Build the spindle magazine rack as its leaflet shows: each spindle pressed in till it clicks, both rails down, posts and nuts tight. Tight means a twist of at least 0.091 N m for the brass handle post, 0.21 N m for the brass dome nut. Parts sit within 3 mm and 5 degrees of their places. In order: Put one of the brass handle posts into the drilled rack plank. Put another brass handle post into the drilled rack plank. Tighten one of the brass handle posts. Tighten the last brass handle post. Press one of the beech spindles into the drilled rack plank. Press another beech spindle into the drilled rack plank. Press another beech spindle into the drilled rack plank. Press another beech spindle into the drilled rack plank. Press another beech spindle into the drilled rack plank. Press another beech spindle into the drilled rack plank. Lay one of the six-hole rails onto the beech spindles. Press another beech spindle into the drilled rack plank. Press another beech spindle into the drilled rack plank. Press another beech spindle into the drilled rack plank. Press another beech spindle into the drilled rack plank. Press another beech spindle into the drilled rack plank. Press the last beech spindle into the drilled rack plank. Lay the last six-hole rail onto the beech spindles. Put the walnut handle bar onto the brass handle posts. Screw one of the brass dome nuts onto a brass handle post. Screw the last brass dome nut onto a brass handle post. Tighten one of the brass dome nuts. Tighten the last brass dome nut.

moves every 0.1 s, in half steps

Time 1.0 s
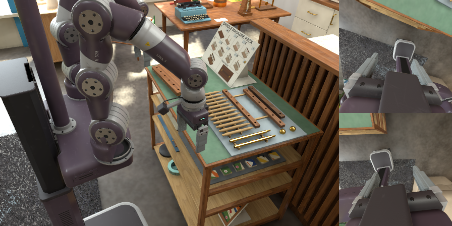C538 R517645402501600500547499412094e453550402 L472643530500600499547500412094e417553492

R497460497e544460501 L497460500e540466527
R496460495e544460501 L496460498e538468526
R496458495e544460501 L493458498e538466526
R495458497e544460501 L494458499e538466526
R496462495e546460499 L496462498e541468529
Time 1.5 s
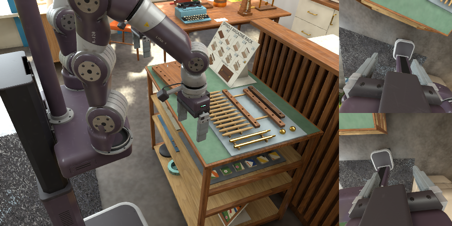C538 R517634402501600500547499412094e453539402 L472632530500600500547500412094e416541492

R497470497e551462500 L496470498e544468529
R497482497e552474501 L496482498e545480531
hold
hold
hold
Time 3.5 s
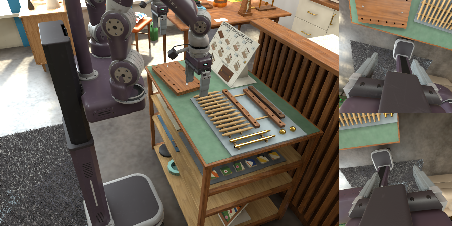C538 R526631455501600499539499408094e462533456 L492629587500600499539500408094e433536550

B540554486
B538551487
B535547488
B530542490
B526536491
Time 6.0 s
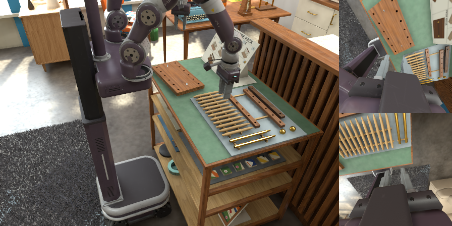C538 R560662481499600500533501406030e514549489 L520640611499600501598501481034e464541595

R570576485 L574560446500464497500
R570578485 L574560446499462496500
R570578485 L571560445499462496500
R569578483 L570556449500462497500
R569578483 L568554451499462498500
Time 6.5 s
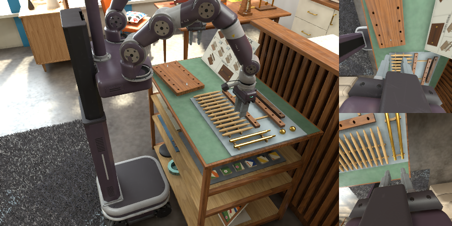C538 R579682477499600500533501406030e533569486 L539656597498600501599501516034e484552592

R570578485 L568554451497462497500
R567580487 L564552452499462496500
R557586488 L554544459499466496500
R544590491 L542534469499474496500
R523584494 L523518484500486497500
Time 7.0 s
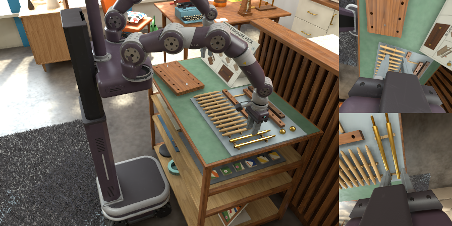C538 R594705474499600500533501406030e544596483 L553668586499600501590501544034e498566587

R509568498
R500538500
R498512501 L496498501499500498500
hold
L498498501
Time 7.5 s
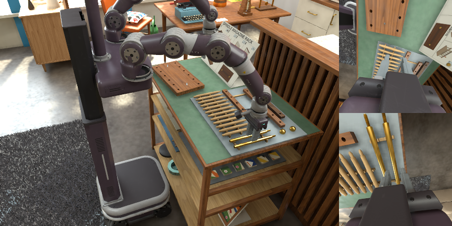C538 R595713474500600500533500406030e546606483 L554668586500600500589500545034e499567587

hold
R498498501500498500500
hold
L495496504
hold
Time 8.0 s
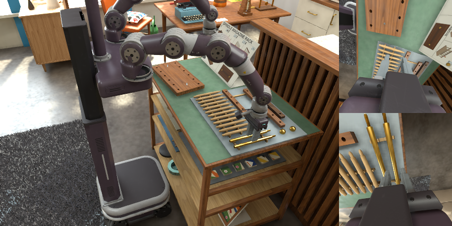C538 R595713474500600500534500406030e546606483 L554668587500600500589500545034e499567587

hold
hold
R504520505500502500500
R509542508
R505544506
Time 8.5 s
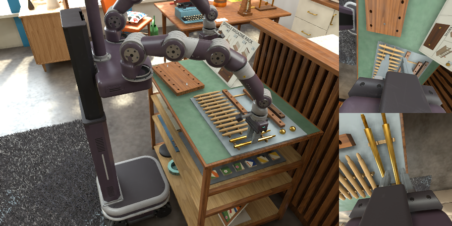C538 R596718475499600500533500406030e546611483 L554668587500600500589500545034e499567587

R500534503
R498524501
R497518503
R497508503
hold
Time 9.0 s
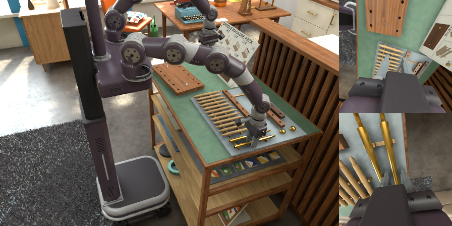C538 R596724475500600500533500406030e546618484 L554668587500600500589500545034e499567587

hold
R498498501499500498470
hold
hold
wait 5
R496494501
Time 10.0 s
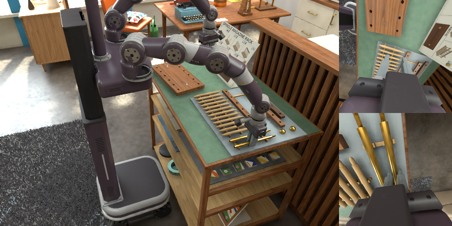C538 R596724475500600500533500406014e546618484 L554668587500600500589500545034e499567587

hold
R497494503
hold
hold
R497468503
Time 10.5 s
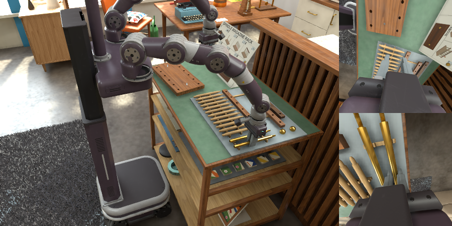C538 R596723475500600500533500406014e546617484 L554668587500600500589500545034e499567587

R497438503499502496500
R498418510497504484500
R495416522496504473500
R486428547498502466500
R479448563498498466500
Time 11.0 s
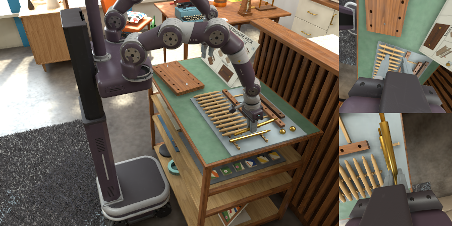C538 R595705482521598498530491405014e543593487 L554668587500600500589500545034e499567587

R477468564499496470500
R483482555501496476500
R485490548502496480500e480490529 Le503500500
R482490558501494476500e472496535 Le503498500
R476486573503492469500
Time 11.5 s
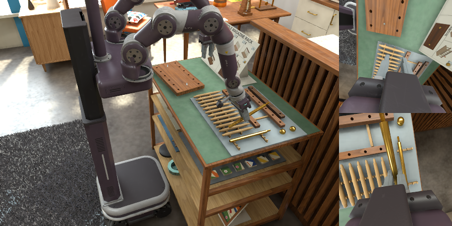C538 R590701496544590499531484406014e538585496 L554668586500600500589500545034e499566587

R472482584507490467500
R470480588509488467500
R472482587511488466500
R474482585514486466500
R474484582515486467500 L497498500
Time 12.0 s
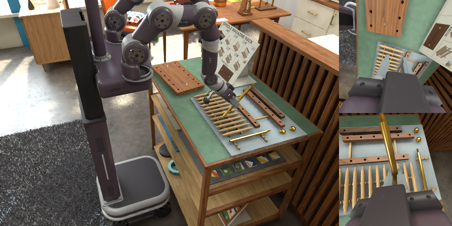C538 R583696518568572512535482408014e533586508 L554668587500600500589500545034e499566587

R472482584515486467500
R471482585516484469500
R471482585517484471500
R471482585520482471500
R470482581522482472500
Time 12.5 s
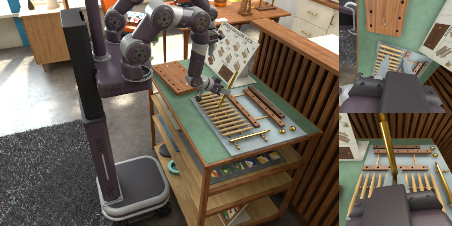C538 R576692540581549532543486411014e529593520 L554668587500600500589500545034e499566587

R470482581523482474500
R470480581524482473500
R470480581524482476500
R469482579524482476500
R469482579525482477500
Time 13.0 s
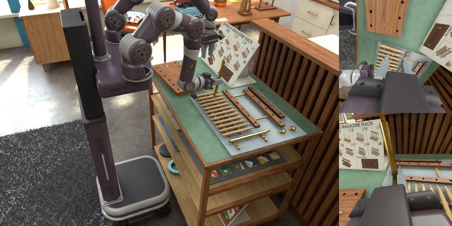C538 R568687560583521552554493416014e524605531 L554668587500600500589500545034e499566587

R467482578527482479500
R469480573526482482500
R474484560522484485500
R480488542515488490500
R489494519508494494500
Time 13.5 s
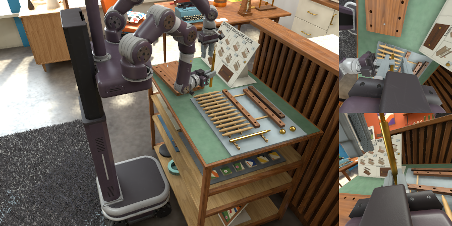C538 R562684576577500564564501423014e518614539 L554668587500600500589500545034e499566587

hold
R499498498500500500500
hold
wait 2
R500498500
R502498499
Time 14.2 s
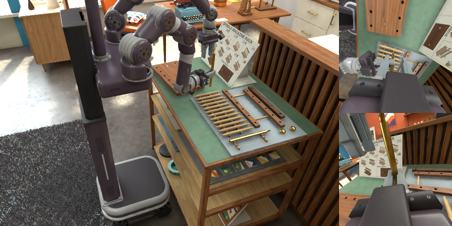C538 R562684576577500564564501423014e518615539 L554668587500600500589500545034e499566587

R500498497
hold
hold
hold
L516502462
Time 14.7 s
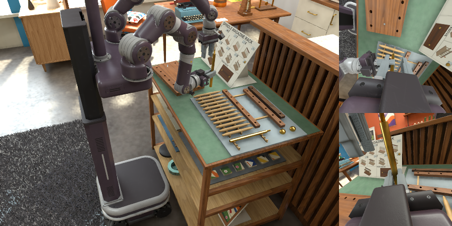C538 R562684575577500564564501423014e519615539 L554668586500600500589500545034e499566587

L534504427
L534506421
L525504442499500498500
L512500470
L501498489
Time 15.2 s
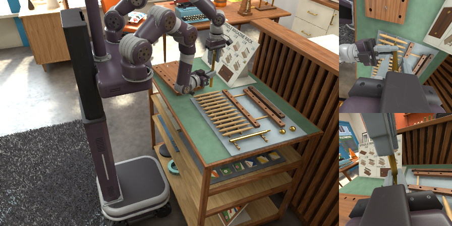C538 R562684575577500564564501423014e519615539 L561669572500600500589500545034e503572579

hold
L497500500500500500466
hold
hold
L498498501
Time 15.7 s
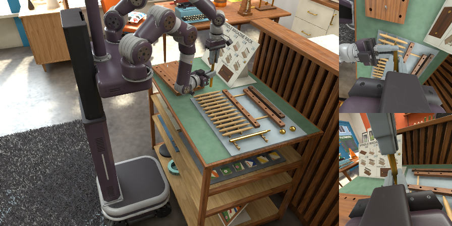C538 R562684575577500564564501423014e519615539 L560669572500600500589500545014e503572579

R497498500500500500520
hold
hold
hold
R495498497
R474498480
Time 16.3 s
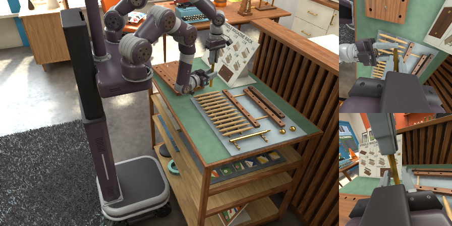C538 R562684575577500564564501423034e519615539 L561670572500600500589500545014e503572579

R457500463 L494496502
R471504454493504503500 L477494513
R501508453485510510500 L460492530
R521510447478514515500 L443490543
R530514438475516520500 L430490553
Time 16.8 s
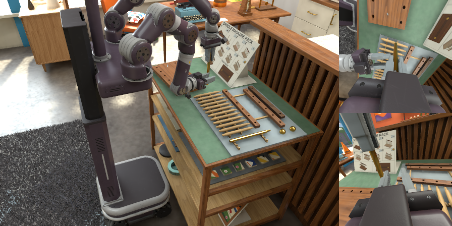C538 R559685564580511559560497420034e520611535 L554669577500600500589500545014e499567582

R530514432473518524500 L427490556
R529514431473518524500 L425490557
R528514429473518527500 L425490557
R528516429474518528500 L427490556
R528514429477516529500 L436490548
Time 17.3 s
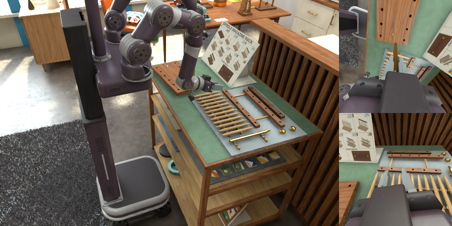C538 R568690546582541540548489413034e525597525 L535667592501600500589499545014e488556590

R528514429477516529496 L448492537
R528514426478516530500 L469494522
R525514426479514532500
R527512425481514533500
R525512426482514535500
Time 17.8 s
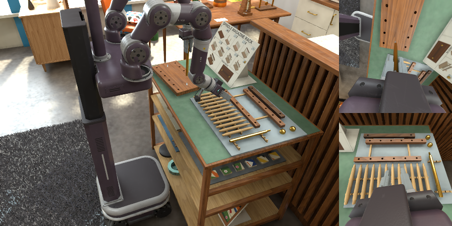C538 R575694527571568520541485410030e529586514 L529666598500600500589500545014e485554593

R525512426483514537500
R525512426484512538500
R524510427487510538500
R522510428489510537500
R524508427492510537500
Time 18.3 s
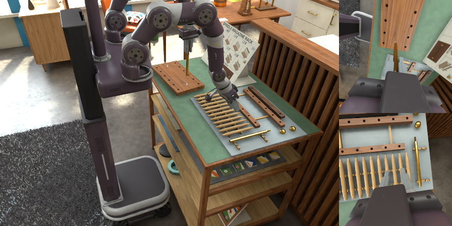C538 R582698508546589505537486408030e533581503 L529666598500600500589500545014e485554593

R525508426493510539500
R524508427496508539500
R524512427498506540500
R522522431500504538500
R516536441499504537500
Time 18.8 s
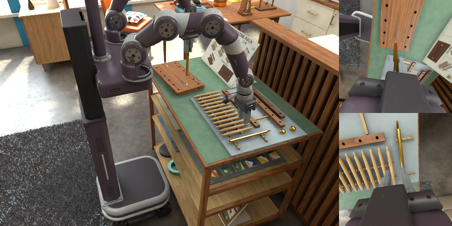C538 R589702489512599500534496406030e540589492 L529666598500600500589500545014e485554593

R510552461499502524500
R504558479500502510500
R498538494
R497512500
hold
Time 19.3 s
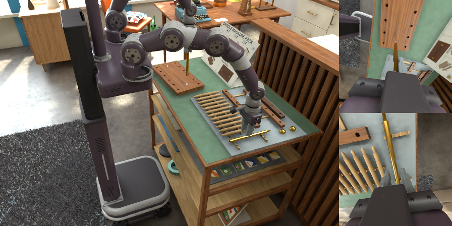C538 R591713483500600501533501406030e544603488 L529666598500600500589500545014e484554593

R497498503
hold
hold
hold
R497498503
hold
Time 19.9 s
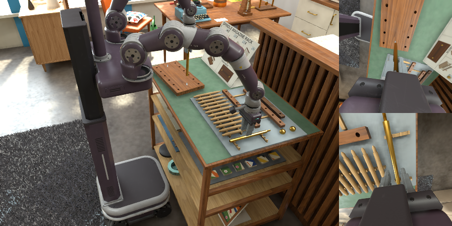C538 R590713483500600500533500406030e544603488 L529666598500600500589500545014e485554593

hold
hold
R507520505498500501500 L497528497499500498500
R516540507 L498558494
R513544507 L499556496
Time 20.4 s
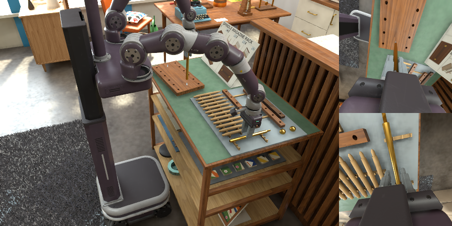C538 R593718484499600500533500406030e545608489 L529673597500600500589500545014e488557593

R505534503 L499536498499500498500
R498524501 L497514500
R496516501
R496508501
hold
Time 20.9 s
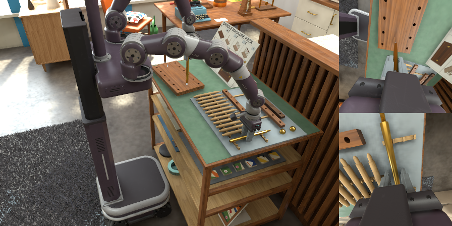C538 R593724484500600500533500406030e546615489 L529677597501600499589499545014e490560593

hold
hold
R498498501500500500470
hold
hold
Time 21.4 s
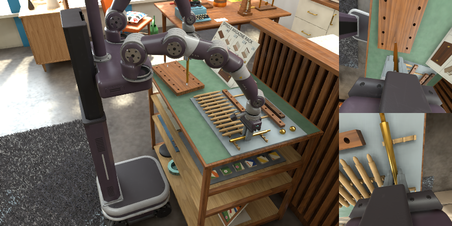C538 R593724484500600500533500406014e546615489 L529677597501600499589499545014e490560593

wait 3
L497504500
L497508500
L496510501
L496510501
L497510500
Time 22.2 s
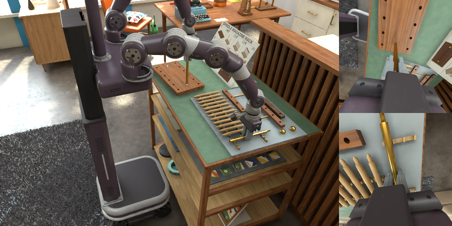C538 R593724484500600500533500406014e546615489 L528679596501600499589500545014e492561593

L498508501
hold
hold
R496496501
hold
hold
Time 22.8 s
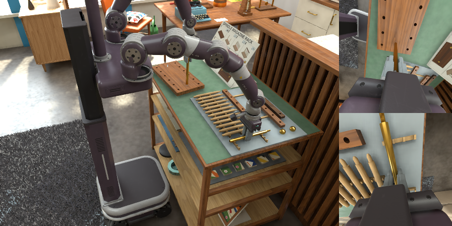C538 R593724484500600500533500406014e546615489 L529680596500600500589500545014e492562593

R498466501499500498500 L496498501499500498520
R500436503499502496500 L499496498
R499418511499502483500 L510490484
R495418522498504468500 L525484467
R489428544497502461500 L547476460500502500500
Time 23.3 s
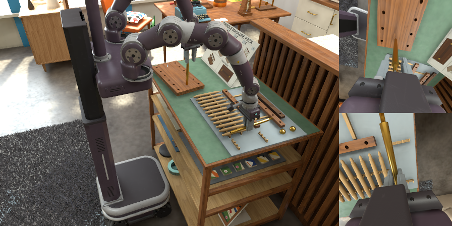C538 R593708488517599498530493405014e543597491 L532678592500600499589500545034e493562591

R482448561498496463500 L562470466
R480470567502492468500 L565470479500500500500
R480482565506492472500 L558472489
R480486562504494473500 L553472493
R477484570505492471500 L550474496
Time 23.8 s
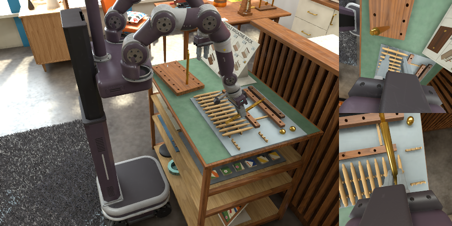C538 R588701504543590502533486406014e536585500 L549671587500600499590501544034e497565587

R473482578507490464500 L544476498
R472482584511488463500 L527484499
R474482582512488464500 L507494499502500499500
R472480584515486465500
R472480584515484465500
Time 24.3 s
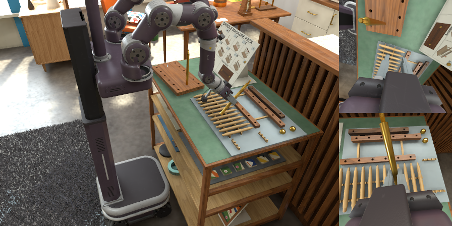C538 R581697525568571516538484409014e531586512 L554668586500600500590500544034e499567587

R472480584518484465500
R472480584519484467500
R472480584521484468500
R471480582522482470500e441548522 Le501500502
R470480581525482470500
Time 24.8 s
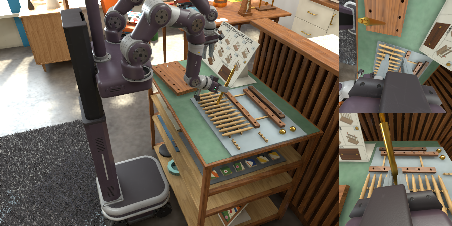C538 R575692546582545537546488412014e524596522 L554669587500600500590500544034e499567587

R466478579526482472500
R467478580527482473500
R471480582526480474500
R471480579527480476500
R468480575528482477500
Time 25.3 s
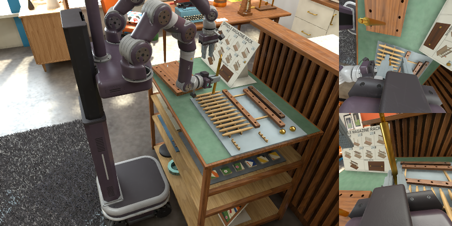C538 R566686567581515557558496419014e516608531 L554669587500600500590500544034e499567587

R470482565525484480500
R476486550519486485500
R487490528511492491500
hold
hold
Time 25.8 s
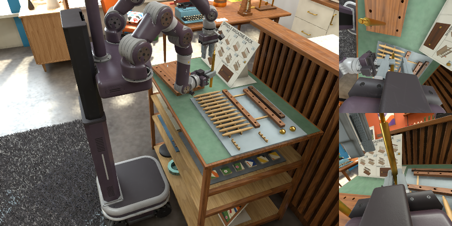C538 R562684576577501564564500423014e513615535 L554669587500600500590500544034e499567587

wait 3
R499498498 L499498498
hold
hold
R499498498 L499500493
L514502463
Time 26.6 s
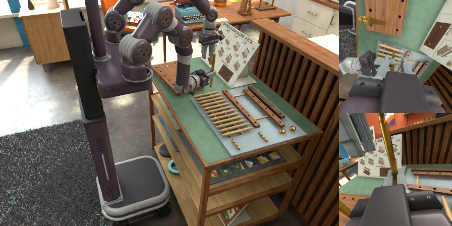C538 R563684575577501564564500423014e513615535 L554669585500600500590500544034e499567586

L530504432
L532504428
L523504446
L510502471
hold
